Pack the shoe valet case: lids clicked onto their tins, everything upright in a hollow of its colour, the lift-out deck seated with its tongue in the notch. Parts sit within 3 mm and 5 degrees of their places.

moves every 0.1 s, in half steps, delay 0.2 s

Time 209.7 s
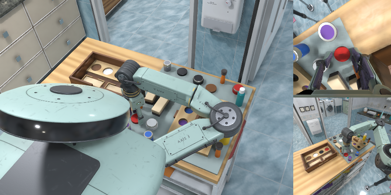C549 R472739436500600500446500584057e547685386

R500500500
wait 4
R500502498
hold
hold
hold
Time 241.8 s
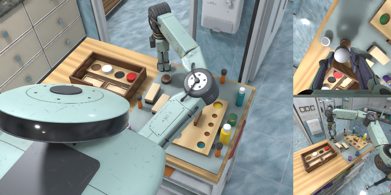C549 R494717493501600500513500401046e528670411

R373492520
R373496520
R381506519
R399514515
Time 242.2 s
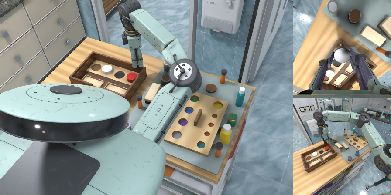C549 R467716497501600500513500401046e516670423

R435520509
R466522506
R488514503
hold
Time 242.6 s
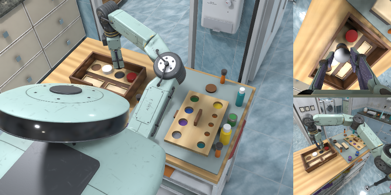C549 R451720500501600500513500401046e507671430

hold
hold
R500520500
R500538500
R502546500
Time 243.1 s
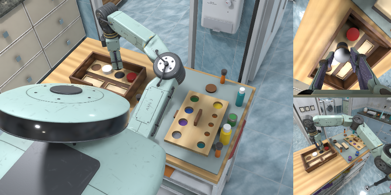C549 R451722500500600500513500401046e507672430

R502540500
R500534500
R500530500
R500522500
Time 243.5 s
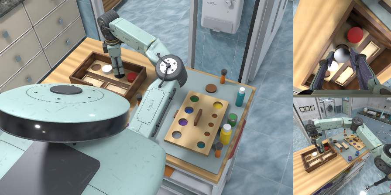C549 R451731500500600500513500401046e509675431

R500516500
R500512500
R500508500
R500504500
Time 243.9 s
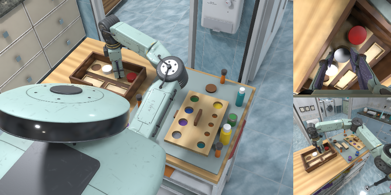C549 R451735500500600500513500401046e509677431

hold
hold
R500502500500500500510
hold
hold
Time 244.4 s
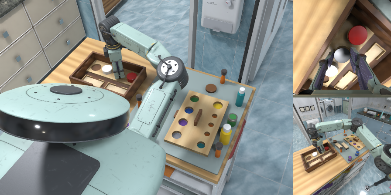C549 R451735500500600500513500401048e510677431

hold
hold
hold
R500484500
R502466500
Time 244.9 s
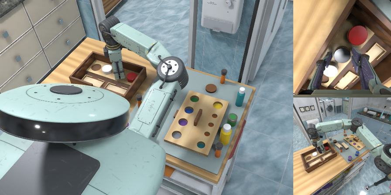C549 R451735500500600500513500401057e510677431

R510442497
R527430493
R561440483500498500500
R592460476e555490454
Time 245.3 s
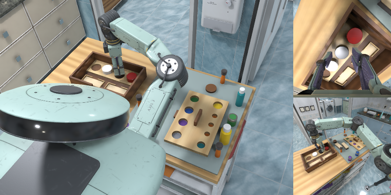C549 R453724499500600500513500401057e510672429

R612484471498498500500
R617500471498498500500
R619510469500496500500
R617514469
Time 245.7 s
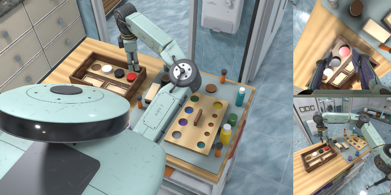C549 R475719494500600500515500401057e523671418

R617514469498498500500
R619516469498496498500
R619516469
R619516469500498500500
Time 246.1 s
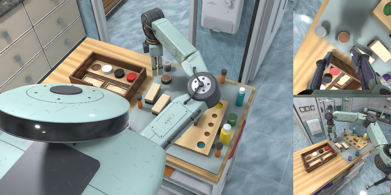C549 R500722487500600500518500402057e535674404

R617516471500498500500
R617518471e531524452
R617520469500496498500
R613520469
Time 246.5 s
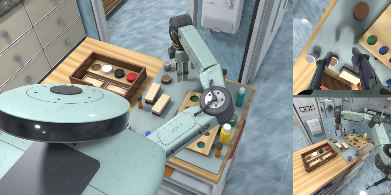C549 R526726480499600500519500402057e543678392

R605522470
R592522476500498500500
R561520485
R533516492
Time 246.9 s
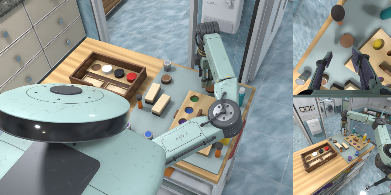C549 R548731474499600501521501402057e547682384

R514510496
R504504500500500498500
R500500500
hold
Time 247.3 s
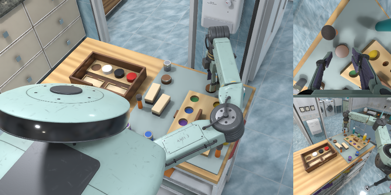C549 R553733473500600500522500402057e548684383

hold
hold
R498512500
R498526500
R500530500
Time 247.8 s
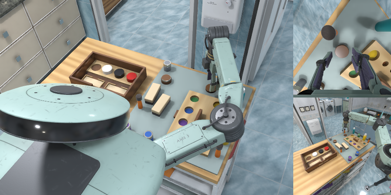C549 R553734473500600500522500402057e548684383

R500526500
R500518498
R500512500
R500506500
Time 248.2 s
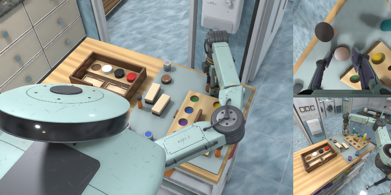C549 R553739473500600500522500402057e549686383

hold
R500500500
hold
R500500500500500500460
R500500500500500500460
R500500500500500500460
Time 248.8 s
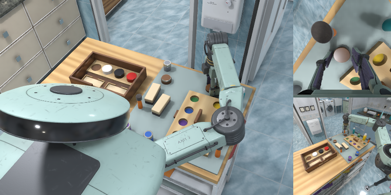C549 R553740473500600500522500402057e549687383

R500500500500500500460
R500500500500500500460
R500500500500500500490
R500500500500500500490
